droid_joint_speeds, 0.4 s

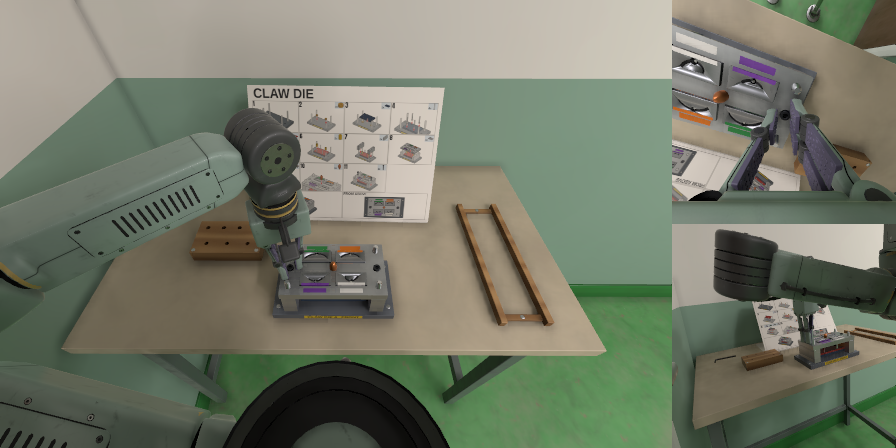R joints -87 102 74 137 70 91 110, 529 84 99, 0 -1 -100, -32 95 -1, 16. Torso joints 618. Base. Head 0 49. Camera 234 0 545, 66 0 -76, 0 -100 0

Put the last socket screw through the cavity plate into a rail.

[0.00, 0.03, -0.07, -0.03, -0.07, 0.04, 0.01, 0.86, 0.000, 0.000, 0.000, 0.000, 0.00, 0.00]
